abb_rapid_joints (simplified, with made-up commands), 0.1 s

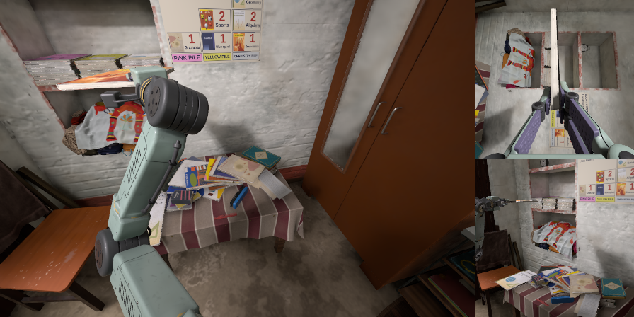R joints -52 72 29 130 -6 -108 61, 696 235 716, 80 60 -2, 2 1 100, 12. Torso joints 621. Base. Head 0 36. Camera 243 0 816, 81 0 -59, 0 -100 0
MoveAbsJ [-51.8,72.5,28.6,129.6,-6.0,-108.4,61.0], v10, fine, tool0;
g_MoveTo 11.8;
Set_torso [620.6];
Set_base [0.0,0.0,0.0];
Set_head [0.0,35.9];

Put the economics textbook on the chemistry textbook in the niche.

MoveAbsJ [-52.2,71.5,29.3,130.2,-4.8,-106.4,60.8], v200, fine, tool0;
g_MoveTo 0.0;
Set_base [38.9,11.6,0.7];
